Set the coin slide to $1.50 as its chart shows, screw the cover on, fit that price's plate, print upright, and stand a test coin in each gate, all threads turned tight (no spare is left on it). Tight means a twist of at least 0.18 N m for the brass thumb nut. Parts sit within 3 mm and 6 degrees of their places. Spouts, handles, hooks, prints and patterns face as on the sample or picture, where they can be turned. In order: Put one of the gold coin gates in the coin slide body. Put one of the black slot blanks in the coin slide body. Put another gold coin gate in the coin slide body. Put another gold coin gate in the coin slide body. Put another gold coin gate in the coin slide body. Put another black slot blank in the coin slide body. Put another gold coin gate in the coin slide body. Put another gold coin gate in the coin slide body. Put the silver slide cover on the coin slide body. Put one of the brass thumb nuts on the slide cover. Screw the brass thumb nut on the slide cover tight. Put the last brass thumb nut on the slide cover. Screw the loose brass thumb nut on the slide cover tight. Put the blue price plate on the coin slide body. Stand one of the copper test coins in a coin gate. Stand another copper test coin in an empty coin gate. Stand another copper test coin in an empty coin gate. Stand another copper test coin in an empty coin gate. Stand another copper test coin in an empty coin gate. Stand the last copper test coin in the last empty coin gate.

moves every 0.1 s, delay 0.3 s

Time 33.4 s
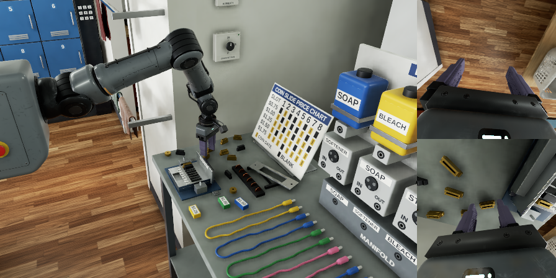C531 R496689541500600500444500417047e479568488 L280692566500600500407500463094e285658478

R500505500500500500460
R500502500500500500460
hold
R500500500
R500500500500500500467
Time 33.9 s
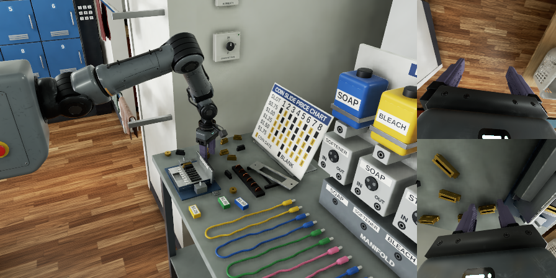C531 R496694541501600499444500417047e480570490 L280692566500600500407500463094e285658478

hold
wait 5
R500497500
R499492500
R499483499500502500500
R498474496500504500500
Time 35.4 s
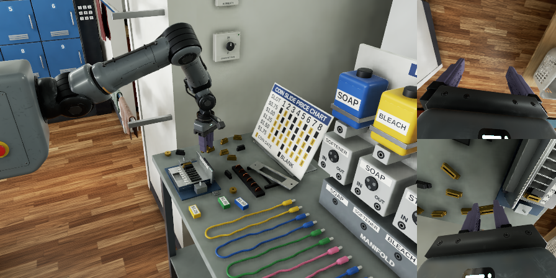C531 R493679536501600500435500424032e478559481 L280692566500600500407500463094e285658478

R480498462500516500500
R480509464500516500500
R483517468500515501500
R488520477500511501500
R493519486500508500500
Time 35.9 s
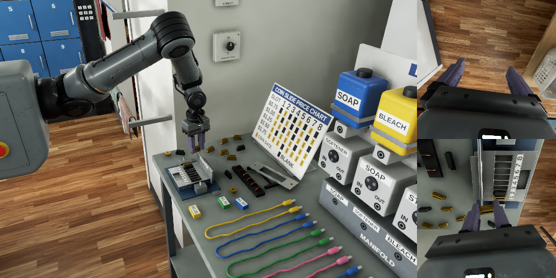C531 R483674516501600500414501448032e474551464 L280692566500600500407500463094e285658478

R497513494
R499506498500501500500
hold
hold
hold
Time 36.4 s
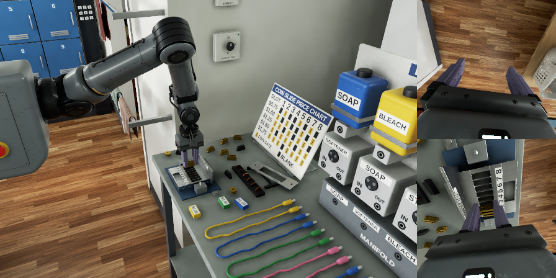C531 R479683509500600500408500460032e476554462 L280692566500600500407500463094e285658478

R500501501
R500502500
R500504500499499500500
R501505500
R501505500
R500505500500500499500
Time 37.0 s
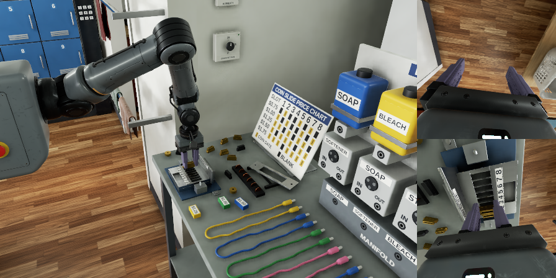C531 R479684509500600500409500459032e476555463 L280692566500600500407500463094e285658478

R500505500
R500505500
R500504500
R500504500
R500505500
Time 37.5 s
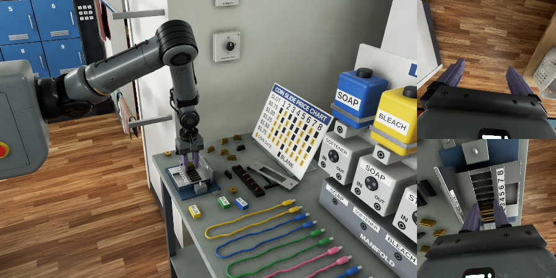C531 R479687509501600499409500459032e477557465 L280692566500600500407500463094e285658478

R500505500
hold
R500501500
hold
hold
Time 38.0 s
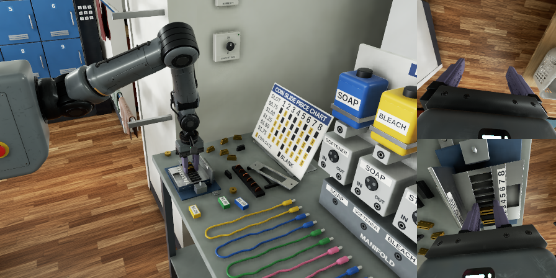C531 R479689509501600499409500459032e478558466 L280692566500600500407500463094e285658478

R500501500500500500510
R500501500500500500509
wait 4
R500498500
R500494500
R501486500500501500500
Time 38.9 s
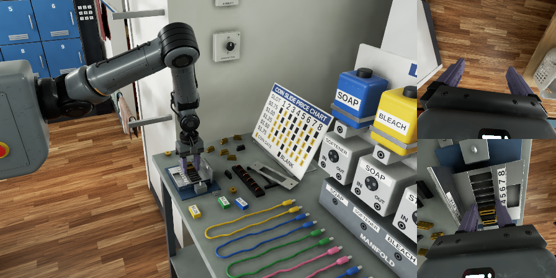C531 R479689509501600499409500459041e478558466 L280692566500600500407500463094e285658478

R502477502500503500500
R507471505500505500507
R515470510500508500500
R524478516500509501500
R532489521500510501500
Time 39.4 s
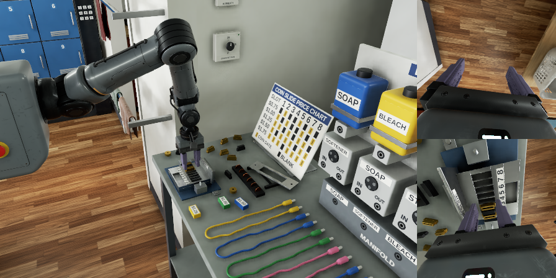C531 R480681510501600499408500462041e475553462 L280692566500600500407500463094e285658478

R536498525500510500500
R537503526500510500500
R537509525500510500500
R537515524500510499500
R536519524500510499500
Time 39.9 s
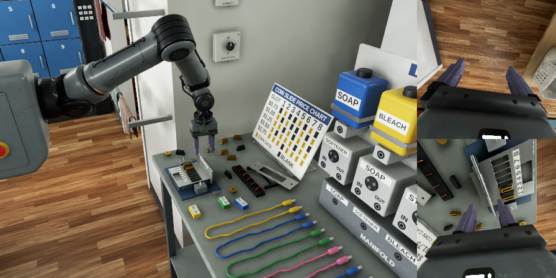C531 R496674521500600500402500479048e477556468 L280692566500600500407500463094e285658478

R535520524500510500500
R530519520501508500500
R521517514501506499500
R512513508
R505508503500501499500
